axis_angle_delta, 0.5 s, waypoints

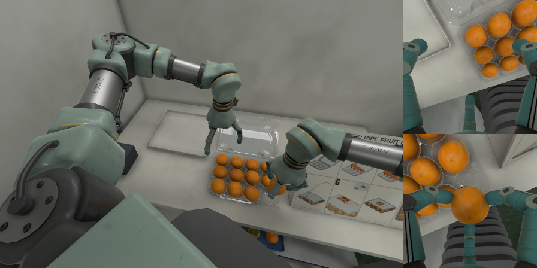R 449 19 101, 1 -2 -100, -55 -83 1, 47, tips 0 -34 135, 28 15 133, -26 14 132. L 462 265 159, 1 -1 -100, 52 -85 2, 132, tips 0 74 147, 64 -37 147, -64 -37 147. Base. Head 39 46. Camera 90 52 624, 54 43 -72, 62 -78 0

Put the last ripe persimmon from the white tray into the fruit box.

right position: 0.1 0.0 -5.6; rotation: -0.45 -0.18 0.88 12.8; gripper: 3.2; thumb: 0.0 0.4 -0.2; index: -0.6 -0.2 -0.2; middle: 0.5 -0.2 -0.2
left position: 4.5 2.4 -0.9; rotation: -0.19 -0.53 0.83 19.5; gripper: 10.0; thumb: 0.0 -1.3 0.0; index: -1.8 1.0 0.0; middle: 1.7 0.9 0.0
base: 0.0 0.0 0.0
head: -0.1 0.0
